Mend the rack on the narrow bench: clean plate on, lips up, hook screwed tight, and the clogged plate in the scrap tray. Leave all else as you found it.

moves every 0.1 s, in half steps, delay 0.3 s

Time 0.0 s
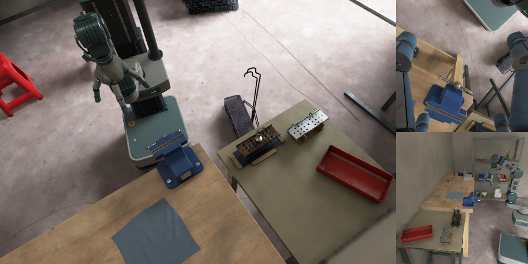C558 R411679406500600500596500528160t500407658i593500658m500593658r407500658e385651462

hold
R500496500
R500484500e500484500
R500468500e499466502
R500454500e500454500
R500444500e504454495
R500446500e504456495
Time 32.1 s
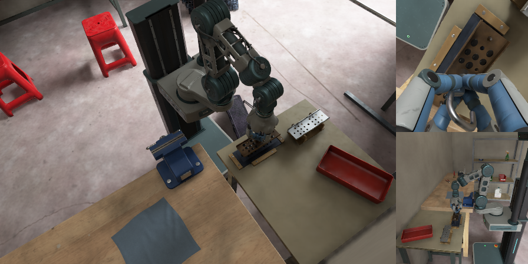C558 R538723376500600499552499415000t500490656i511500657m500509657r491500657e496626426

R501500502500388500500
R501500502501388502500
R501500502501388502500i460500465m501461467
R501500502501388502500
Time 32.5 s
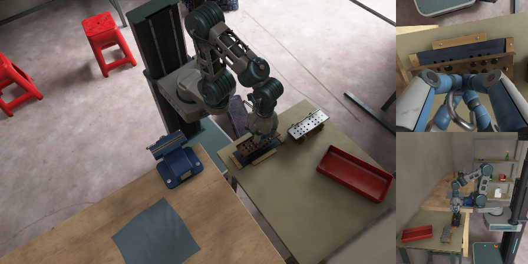C558 R538723376500600499598500480000t500490656i511500657m500509657r491500657e491626421

R499500503500388500500
R498500501500388500500
R498500501500388500500
R498500501498388501500
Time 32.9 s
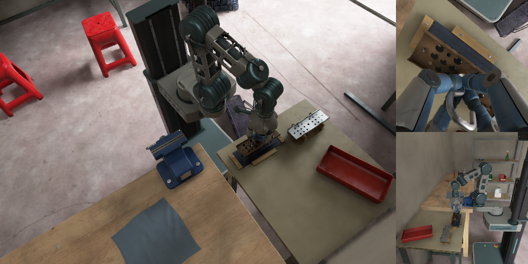C558 R538723376500600500582500557000t500490656i511500657m500509657r492500657e487625416

R498500501498388501500
R500500500498412501500t500514492i477500485m501478486r522500485
Rt500501500i499500500m500501500r499500500
Rt500498500i502500500m500502500r498500500
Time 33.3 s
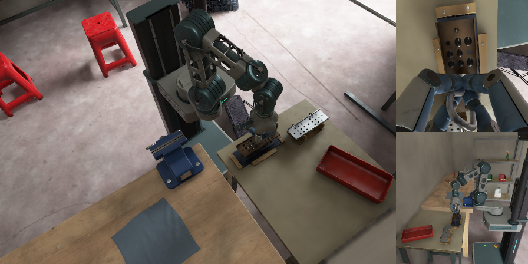C558 R538723377500600500515500599000t500490656i511500657m500509657r492500657e484625412

R500500500500506500500t500496500i504500500m500504500r496500500
R500500500500530500500t500492499i508500499m500509499r491500499
R500500500500570500500t500491500i508500499m500510499r490500499
R500500500500600500500t500495501i505500500m500507500r493500500
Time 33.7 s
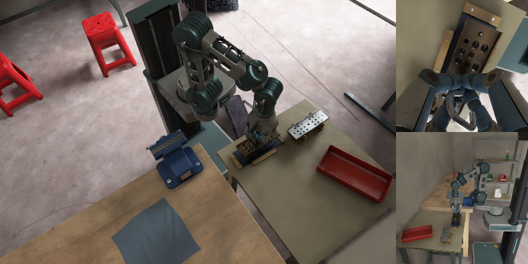C558 R538723377500600500487500599005t500488657i513500658m500511657r489500658e484625411

R500500500500610500500m500503501
R500500500500610500500m500500501
R500500500500612500500
R500500500500612500500
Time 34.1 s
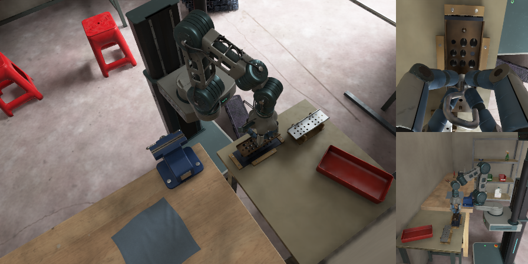C558 R538723377500600500539500592022t500479657i520500657m500520657r480500657e486625414

R500500500500612500500
R500500500501610502500
R500500500501610502500
R500500500500610500500
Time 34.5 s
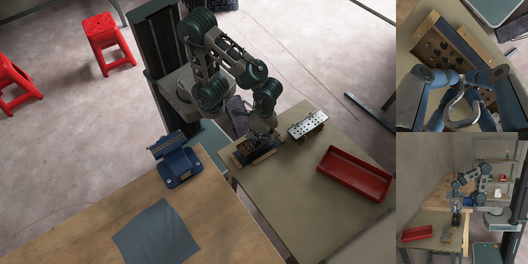C558 R538723377501600500594499535021t500480657i520500657m500520658r480500657e488626418

R500498500498612501500
R500498500500612500500
R500500500500610500500
R500502500500610500500
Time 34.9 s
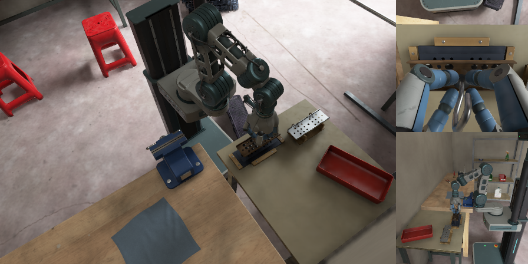C558 R538723377500600500590500457021t500480657i520500657m500520658r480500657e492626423

R500500500500612500500
R500500500500612500500
R500500500500610500500
R500500500500610500500
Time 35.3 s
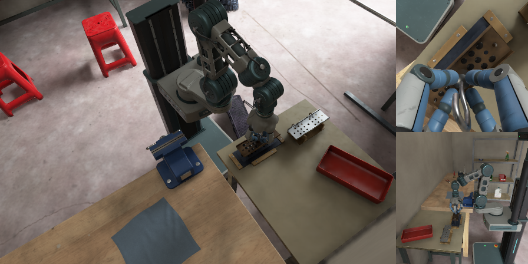C558 R538723377500600500532500405021t500480657i520500657m500520658r480500657e497626427

R500498500500610500500
R500500500500612500500
R500500500500612500500
R500500500498610501500t500505500i496500500m500495500r504500500
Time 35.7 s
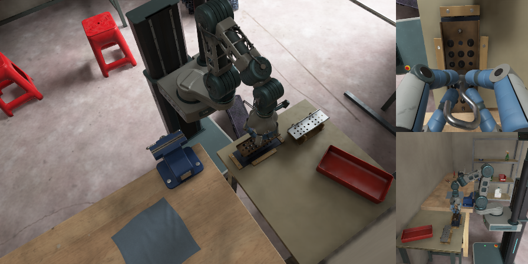C558 R538723376500600500454500411021t500480657i520500657m500520658r480500657e502625430

R500500500498610501500
R500500500500610500500t500505500i496500500m500495500r504500500
R500500500500612500500t500505500i496500500m500495500r504500500
R500500500500612500500t500505500i496500500m500495500r504500500
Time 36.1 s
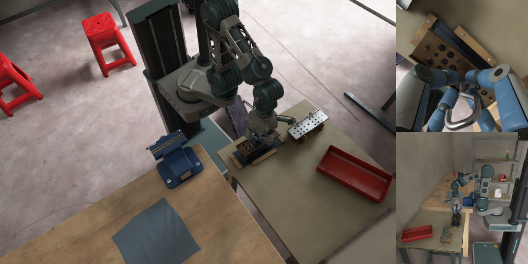C558 R538723376500600500404500472017t500482658i518500657m500518658r481500657e506625433

R501500502500610500500t500505500i496500500m500495500r504500500
R500500500500586500500t500505500i496500500m500494500r504500500
R500500500500544500500t500500499i495500500m500499499r505500500
R500500500t500500499i495500500r505500500
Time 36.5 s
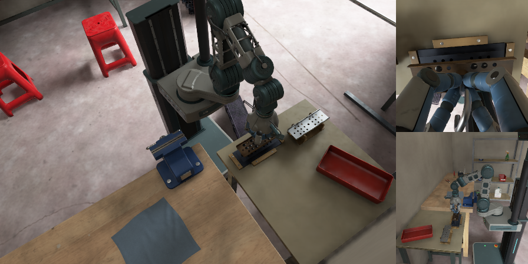C558 R538723376500600500413500550005t500488658i514500657m500513658r486500657e509625434

Ri499500500r506500500
Rt500502499i497500499m500497499r503500499
R500500500500492500500t500512494i481500489m500481490r518500489
R500500500500456500500t500521487i468500477m500469479r529500478
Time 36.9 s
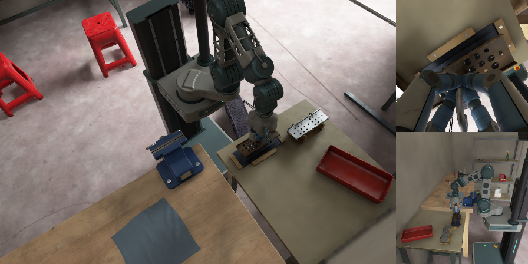C558 R538723376500600500432500573006t500488658i512500659m500513658r488500658e510625435

R500500500500414500500t500521486i467500475m500468477r531500476
R500500500500392500500t500521486i466500474m500468476r532500476
R500500500500388500500t500523484i463500470m500464472r535500472
R500500500500388500500t500526482i460500466m500461468r538500468
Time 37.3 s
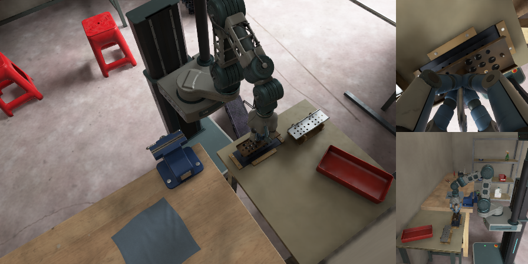C558 R538723377500600500418500557001t500490657i511500658m500510657r491500657e509625434

R500500500500388500500t500527481i458500464m500460466r539500466
R500500500502388499500
R499500498502388499500
R502500499502386499500
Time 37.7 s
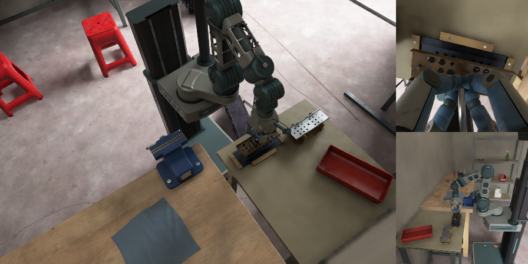C558 R538723377499600500402499481000t500491656i510500658m500510657r491500657e506625433

R502500499502388499500
R502500499502388499500
R502500499500388500500
R502500499500386500500
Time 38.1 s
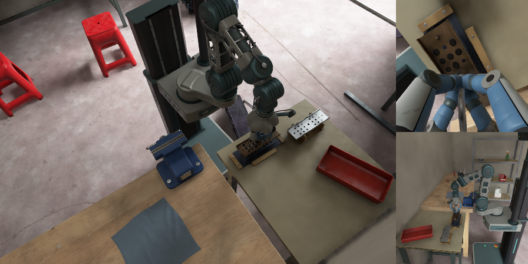C558 R538723377500600500447500415000t500491656i510500658m500510657r491500657e502625430

R502500499500388500500
R502500499503388501500
R502500499501388502500
R502500499500386500500
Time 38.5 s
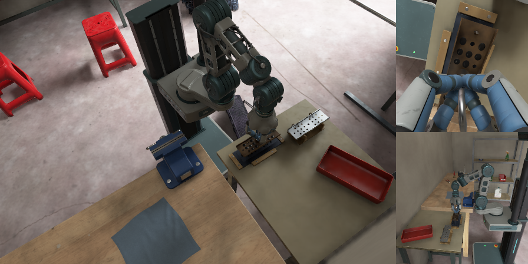C558 R538722377500600499525499403000t500491656i510500658m500510657r491500657e497626427

R502500499500388500500
R502500499500388500500
R503500501501388502500
R503500501500388500500
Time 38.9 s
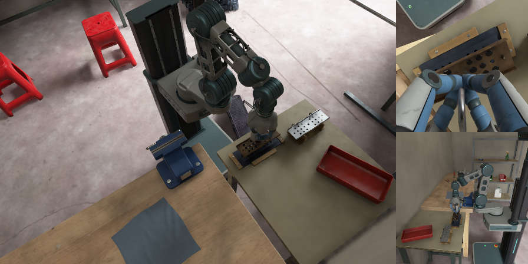C558 R538722376500600500587500452000t500491657i510500658m500510657r491500657e492626423

R501500502500388500500
R501500502500388500500
R501500502500386500500
R501500502500386500500i458500463m501461466r539500465
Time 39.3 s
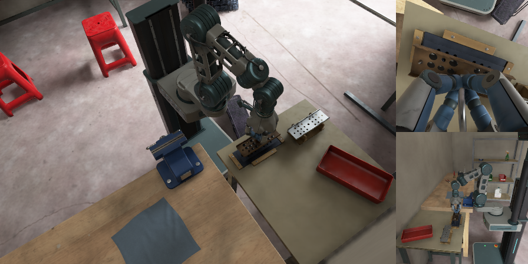C558 R538722376500600500596500530000t500491657i510500658m500509657r491500657e488626418

R501500502500388500500m501461467
R500500500500388500500m501461467
R500500500499396498500t500520487i466500475m501469477r531500476
R500500500499436498500t500507496i487500493m500488493r512500493
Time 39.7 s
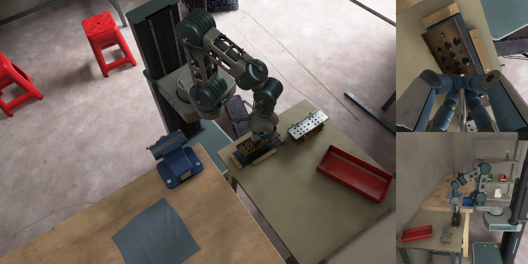C558 R538722376500600500544500590000t500491657i510500658m500509657r491500657e485625413

R500500500t500499500i501500500m500501500r499500500
R500500500500500500500t500497500i503500500m500503500r497500500
R500500500500512500500t500503498i493500496m500494497r506500497
R500500500500538500500t500512494i479500488m500481489r519500489
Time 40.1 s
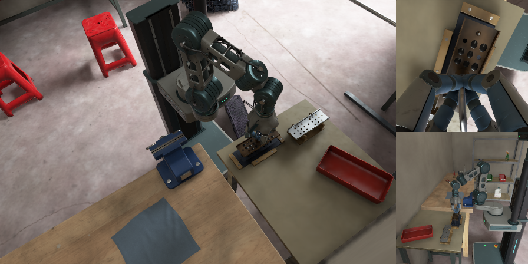C558 R538722377500600500486500599002t500490657i511500658m500510657r490500657e483625411

R500500500500560500500t500519489i469500480m500470481r530500481
R500500500500546500500t500521486i466500475m500467476r533500476
R500500500500520500500t500523484i463500471m500465472r535500472
Rt500522485i464500472m500466474r534500473
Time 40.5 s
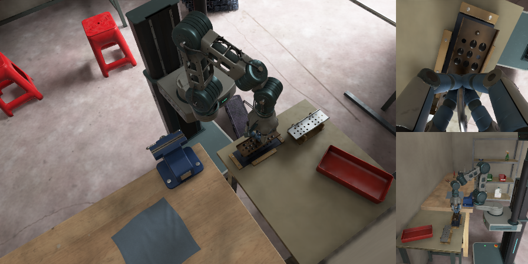C558 R538722377500600500504500600002t500490656i511500657m500510657r491500657e484625412

Rt500519488i468500477m500471478r530500478
hold
R500498500500482500500
R500498500500452500500
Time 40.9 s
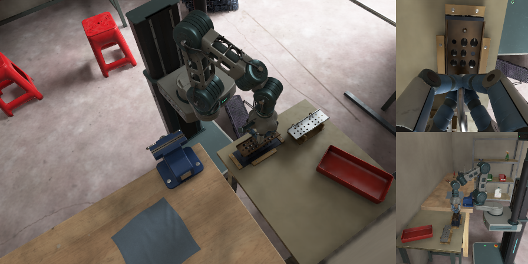C558 R538722376500600500519500598000t500490656i511500657m500509657r491500657e484625412

R500496500500428500500
R500496500499420498500
R500494500499418498500t500520487i466500475m500469477r531500476
R500494500499418498500t500523485i463500471m500465473r535500472
